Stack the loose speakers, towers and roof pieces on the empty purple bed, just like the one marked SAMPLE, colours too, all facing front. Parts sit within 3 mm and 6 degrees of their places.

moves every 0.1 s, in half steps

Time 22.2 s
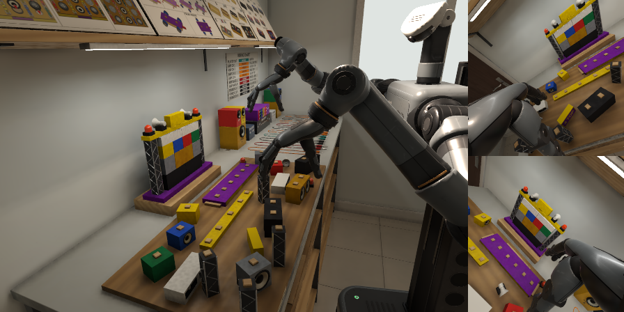C520 R531551523499600500402500519096t517487622i529606624m506607625r482607621e604537586 L533565400499600499598500480096t517513622i529394623m506393625r482393621e614578362

hold
B504500506
B512500521
R496502498 L499502499 B521501538
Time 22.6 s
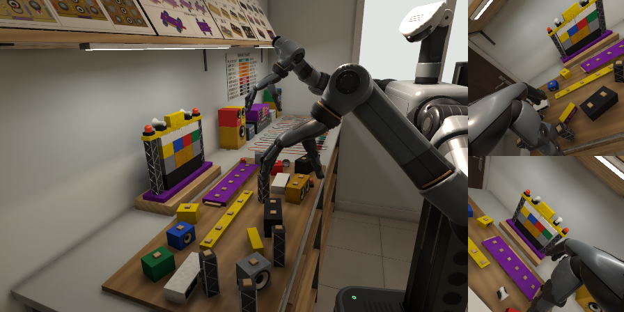C520 R527550518499600499401499516096t517487622i529606624m506607625r482607621e600537585 L533564396499600499599501484096t517513622i529394623m506393625r482393621e614578361

B525501546
B522501538
B512500520
hold
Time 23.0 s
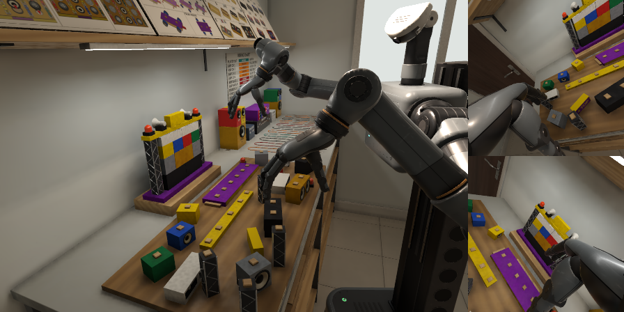C520 R513551504500600500400500506096t517487622i529606623m506607625r482607621e579537578 L532566384500600500600500493096t517513622i529394623m506393625r482393621e619579357

R514492509 L513490507
L506494506
hold
hold
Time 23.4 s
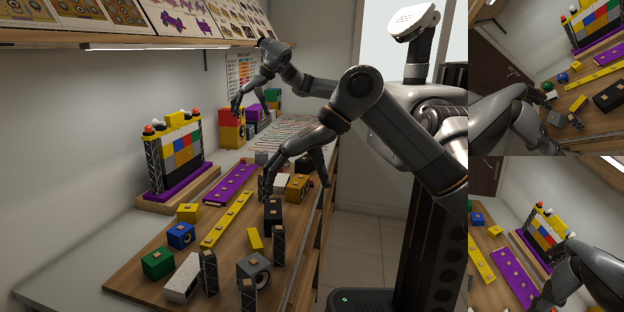C520 R515550507499600499400499507096t517487622i529606623m506607625r482607621e580537578 L533564386499600499600501493096t517513622i529394623m506393625r482393621e618578357

hold
hold
hold
hold
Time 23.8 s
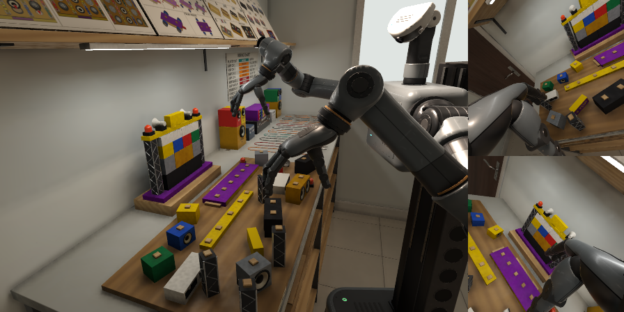C520 R515550506499600499400499507096t517487622i529606623m506607625r482607621e580537578 L533564385499600499600501493096t517513622i529394623m506393625r482393621e618578357

R499494501500504500500 L499494501500506500500e502492496
R500490506500512500500t500502501i500498501m500497500r500497500 L497488506500512500500t500498501i500502501m500503500r500503500e499482493
R505498514500528500500t500508502i499492501m500492500r501492500 L500494514500528500500t500492502i499508501m500508500r501508500e497492497
R509514524500544500500t500511501i499489501m500488500r501488500e503482500 L498508524500544500500t500489501i499511501m500512500r501512500
